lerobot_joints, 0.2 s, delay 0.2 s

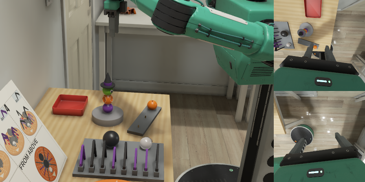R joints 15 107 7 108 -67 106 -160, 401 -528 1154, 0 0 -100, 0 -100 0, 110. L joints 108 13 -88 83 107 -98 52, 581 -23 1112, 0 0 -100, -33 -94 0, 42. Torso joints 579. Base. Camera 692 1273 1493, -14 -89 -43, -99 14 4
{"right_j1.pos": 15.0, "right_j2.pos": 106.7, "right_j3.pos": 7.5, "right_j4.pos": 108.3, "right_j5.pos": -66.7, "right_j6.pos": 105.6, "right_j7.pos": -159.6, "right_grip.pos": 100, "left_j1.pos": 108.3, "left_j2.pos": 12.8, "left_j3.pos": -87.8, "left_j4.pos": 82.9, "left_j5.pos": 107.0, "left_j6.pos": -98.3, "left_j7.pos": 52.3, "left_grip.pos": 38, "t1.pos": 578.5, "forward.pos": 0.0, "left.pos": 0.0, "turn_left.pos": 0.0}

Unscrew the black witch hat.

{"right_j1.pos": 15.0, "right_j2.pos": 106.8, "right_j3.pos": 7.5, "right_j4.pos": 108.2, "right_j5.pos": -66.6, "right_j6.pos": 105.7, "right_j7.pos": -159.6, "right_grip.pos": 100, "left_j1.pos": 105.6, "left_j2.pos": 16.9, "left_j3.pos": -85.2, "left_j4.pos": 84.8, "left_j5.pos": 104.2, "left_j6.pos": -100.4, "left_j7.pos": 4.6, "left_grip.pos": 38, "t1.pos": 577.7, "forward.pos": 0.0, "left.pos": 0.0, "turn_left.pos": 0.0}
